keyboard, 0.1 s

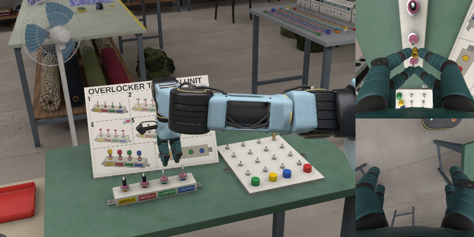R 829 490 1140, 0 100 0, -100 0 3, 112, tips 19 -66 131, 19 66 131, -19 66 131, -19 -66 131. L -59 657 1126, 0 100 0, -26 0 97, 6, tips 19 11 131, 19 -11 132, -19 -7 130, -19 6 131. Base. Camera 770, -2 42 91, 100 5 0

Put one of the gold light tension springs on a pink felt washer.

L> x6
